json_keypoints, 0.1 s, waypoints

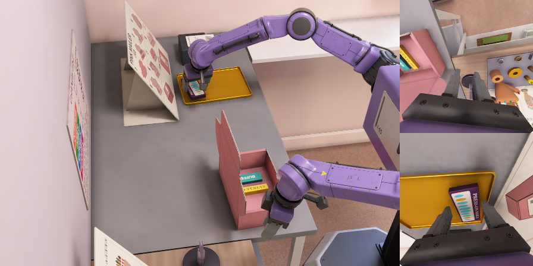R 633 -511 35, 8 -37 -93, 98 22 -1, 70. L 538 241 144, 22 -7 -97, 34 94 1, 30. Camera 804 991 1186, -9 -73 -68, -99 13 0
{"right": {"points": [623.9, -466.3, 146.0, 589.3, -520.6, 35.2, 676.9, -501.1, 34.7]}, "left": {"points": [510.8, 249.1, 260.9, 546.3, 264.4, 144.6, 529.3, 217.5, 143.9]}}

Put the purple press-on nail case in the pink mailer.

{"right": {"points": [626.1, -470.4, 134.5, 592.0, -524.0, 23.2, 679.5, -504.5, 23.1]}, "left": {"points": [509.4, 250.8, 260.0, 545.4, 266.2, 143.9, 528.8, 219.2, 143.2]}}
